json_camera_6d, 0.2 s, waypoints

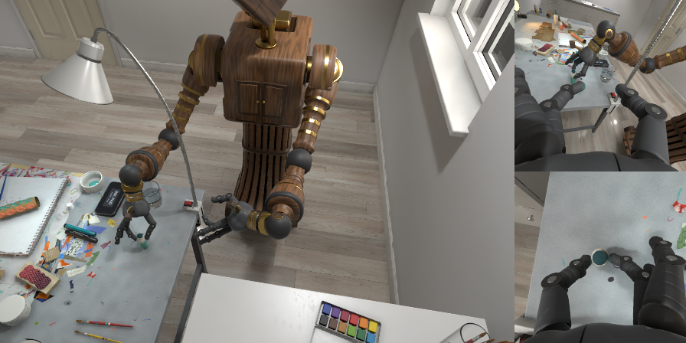R -421 233 1260, 4 95 32, -99 6 -8, 23, tips 0 -21 145, 23 77 145, 0 20 147, -23 78 145. L -145 118 1098, -88 -16 45, 38 -79 47, 46, tips 0 33 145, 23 -102 129, 0 -31 147, -23 -103 129. Camera 1179, 1 -65 -76
{"right": {"position": [-0.421, 0.233, 1.260], "rotation": [0.093, 0.316, -0.944, -0.995, 0.065, -0.077], "gripper": 0.023, "thumb": [0.000, -0.021, 0.145], "index": [0.023, 0.077, 0.145], "middle": [0.000, 0.020, 0.147], "ring": [-0.023, 0.078, 0.145]}, "left": {"position": [-0.145, 0.118, 1.098], "rotation": [-0.281, -0.587, -0.759, 0.383, -0.794, 0.472], "gripper": 0.046, "thumb": [0.000, 0.033, 0.145], "index": [0.023, -0.102, 0.129], "middle": [0.000, -0.031, 0.147], "ring": [-0.023, -0.103, 0.129]}}

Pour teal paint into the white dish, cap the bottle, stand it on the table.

{"right": {"position": [-0.421, 0.234, 1.261], "rotation": [0.093, 0.317, -0.944, -0.995, 0.065, -0.076], "gripper": 0.029, "thumb": [0.000, -0.025, 0.145], "index": [0.023, 0.078, 0.145], "middle": [0.000, 0.024, 0.147], "ring": [-0.023, 0.079, 0.145]}, "left": {"position": [-0.145, 0.119, 1.098], "rotation": [-0.282, -0.587, -0.759, 0.383, -0.794, 0.472], "gripper": 0.047, "thumb": [0.000, 0.034, 0.145], "index": [0.023, -0.102, 0.130], "middle": [0.000, -0.032, 0.147], "ring": [-0.023, -0.103, 0.129]}}
